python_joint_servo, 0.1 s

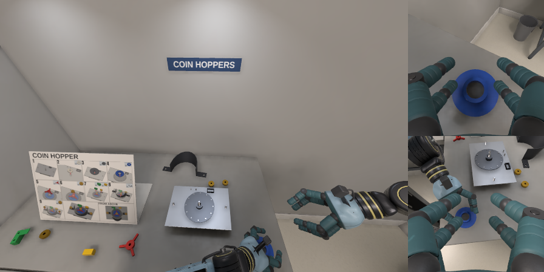R joints -46 42 52 130 112 -89 21, 286 -302 227, 20 76 -62, 97 -26 0, 38, tips 19 -27 131, 19 27 131, -19 27 131, -19 -27 131. L joints 18 4 -83 97 -1 -42 113, 261 -246 52, 29 -77 -57, -93 -36 0, 54, tips 19 35 131, 19 -35 131, -19 -35 131, -19 34 131. Torso joints 811. Base. Camera 136 -12 663, 77 -8 -63, -11 -99 0
right.servo_j([-0.807, 0.726, 0.907, 2.270, 1.952, -1.561, 0.360])
right.gripper.move(0.038)
right.move_thumb(0.019, -0.027, 0.131)
right.move_index(0.019, 0.027, 0.131)
right.move_middle(-0.019, 0.027, 0.131)
right.move_ring(-0.019, -0.027, 0.131)
left.servo_j([0.306, 0.070, -1.447, 1.694, -0.010, -0.740, 1.965])
left.gripper.move(0.054)
left.move_thumb(0.019, 0.035, 0.131)
left.move_index(0.019, -0.035, 0.131)
left.move_middle(-0.019, -0.035, 0.131)
left.move_ring(-0.019, 0.034, 0.131)
torso.move(0.811)
base.move(0.000, 0.000, 0.000)

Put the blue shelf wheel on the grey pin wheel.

right.move_thumb(0.019, -0.026, 0.131)
right.move_middle(-0.019, 0.028, 0.131)
right.move_ring(-0.019, -0.028, 0.130)
left.servo_j([0.297, 0.075, -1.450, 1.652, -0.014, -0.691, 1.961])
base.move(0.000, 0.000, -0.001)
